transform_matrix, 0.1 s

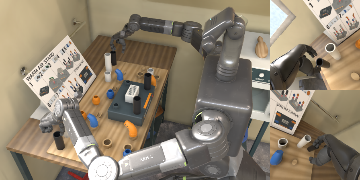R 594 -489 155, -1 1 -100, 98 -20 -1, 45, tips 15 17 124, 24 77 125, 7 76 125, -10 40 66, -21 39 59. L 641 161 127, 0 1 -100, -100 8 0, 44, tips 15 -17 124, 24 -76 125, 7 -77 125, -10 -40 66, -21 -39 59. Base. Camera 90 770 1009, 23 -72 -65, -95 -31 0
right matrix: 0.205 0.979 -0.005 0.594 0.979 -0.205 0.007 -0.489 0.006 -0.006 -1.000 0.155; gripper: 0.045; thumb: 0.015 0.017 0.124; index: 0.024 0.077 0.125; middle: 0.007 0.076 0.125; ring: -0.010 0.040 0.066; little: -0.021 0.039 0.059
left matrix: -0.085 -0.996 0.001 0.641 -0.996 0.085 0.010 0.161 -0.010 0.000 -1.000 0.127; gripper: 0.044; thumb: 0.015 -0.017 0.124; index: 0.024 -0.076 0.125; middle: 0.007 -0.077 0.125; ring: -0.010 -0.040 0.066; little: -0.021 -0.039 0.059
base: 0.000 0.000 0.000

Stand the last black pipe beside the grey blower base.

right matrix: 0.364 0.931 -0.003 0.619 0.931 -0.364 0.000 -0.510 -0.001 -0.003 -1.000 0.145; middle: 0.007 0.077 0.125; little: -0.021 0.040 0.059
left matrix: -0.085 -0.996 0.002 0.640 -0.996 0.085 0.010 0.161 -0.010 -0.001 -1.000 0.126; thumb: 0.015 -0.018 0.124; index: 0.024 -0.077 0.125; ring: -0.010 -0.040 0.065
